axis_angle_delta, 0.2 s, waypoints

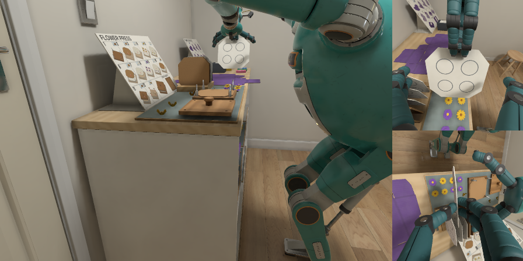R 399 -316 1042, 0 50 -87, 0 87 50, 0, tips 0 -9 146, 12 6 147, -12 6 147. L 399 -257 1019, 0 -87 -50, -100 -1 1, 126, tips 0 91 135, 12 -90 137, -12 -90 137. Base. Camera 295 923 1016, 23 -91 -34, -97 -23 -4

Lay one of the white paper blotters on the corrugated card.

right position: 0.1 -0.1 0.1; rotation: -0.86 -0.48 0.14 0.4; thumb: 0.0 0.4 -0.1; index: 0.0 -0.3 -0.1; middle: 0.0 -0.3 -0.1
left position: 0.2 -1.0 -1.0; thumb: 0.0 0.0 0.0; index: 0.0 0.1 0.0; middle: 0.0 0.0 0.0
base: -0.1 0.0 0.0
